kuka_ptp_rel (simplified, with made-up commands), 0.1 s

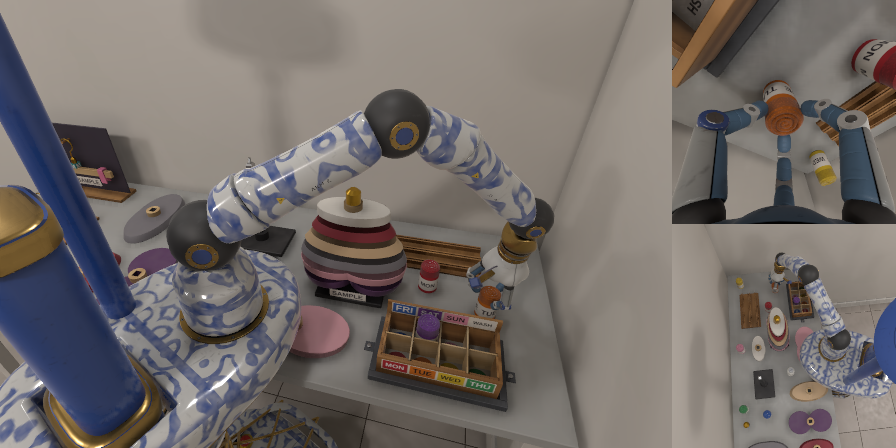R joints 41 56 -2 77 19 47 -97, 512 -345 76, 16 13 -98, 73 65 21, 44, tips 0 -29 147, 26 15 147, -26 15 147. Torso joints 578. Base. Camera -186 -475 740, 62 51 -60, 63 -78 -2

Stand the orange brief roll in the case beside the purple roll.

GRIP(26.4)
SET_thumb({thumb_x 0.0, thumb_y 3.8, thumb_z -1.6})
SET_index({index_x -4.3, index_y -2.2, index_z -2.6})
SET_middle({middle_x 4.8, middle_y -2.6, middle_z -2.6})
